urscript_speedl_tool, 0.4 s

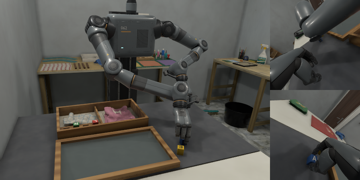R 234 513 761, -1 100 -9, -3 -9 -100, 12, tips 16 24 124, 25 63 126, 6 43 75, -13 41 67. L 266 466 1013, -9 100 -3, -29 0 96, 33, tips 17 -22 124, 26 -71 124, 6 -71 125, -15 -71 121. Base. Camera 541, 1 36 93, 100 -4 0

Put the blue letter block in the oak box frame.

speedl(in_tool([0.000, 0.000, 0.000, 0.00, 0.00, 0.00]), a=5) # right
rq_move(255) # right
set_thumb([0.005, 0.029, -0.007]) # right
set_index([-0.003, -0.023, -0.010]) # right
set_middle([0.000, 0.000, -0.011]) # right
set_ring([0.000, 0.000, -0.008]) # right
speedl(in_tool([0.000, 0.000, 0.000, 0.00, 0.00, 0.00]), a=5) # left
rq_move(168) # left
set_thumb([0.000, 0.000, 0.000]) # left
set_index([0.000, 0.000, 0.000]) # left
set_middle([0.000, 0.000, 0.000]) # left
set_ring([0.000, 0.000, 0.000]) # left
set_base([0.000, 0.000, 0.000])
